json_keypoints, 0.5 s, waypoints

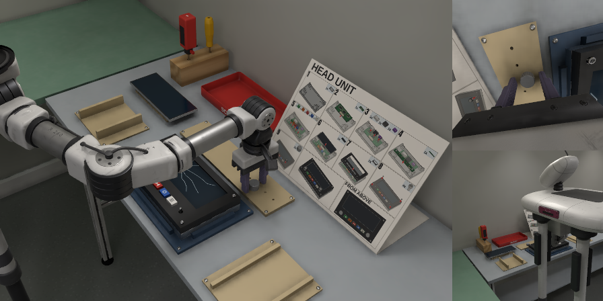R 718 -352 876, 1 0 -100, -100 0 -1, 46. Base. Camera 99 -1079 1804, 45 61 -65, 81 -58 1
{"arm": {"points": [717.2, -351.8, 996.4, 750.9, -352.0, 876.6, 684.9, -352.2, 876.2]}, "base": [0.0, 0.0, 0.000]}

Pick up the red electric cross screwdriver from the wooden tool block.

{"arm": {"points": [723.7, -326.0, 1056.1, 766.9, -333.1, 936.3, 681.9, -319.6, 935.8]}, "base": [0.1, 0.1, 0.000]}
